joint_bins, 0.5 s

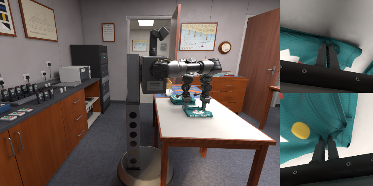R joints 96 -5 -123 81 -58 10 3, 522 -7 21, 1 0 -100, 10 99 0, 9. L joints 95 -6 -118 115 -64 -12 24, 368 10 21, 9 -1 -100, 10 100 0, 4. Torso joints 696. Base. Camera -115 -1183 509, 5 96 -27, 100 -5 0

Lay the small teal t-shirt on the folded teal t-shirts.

136 130 133 134 123 134 130 10 136 130 136 134 126 136 130 0 128 128 128 128
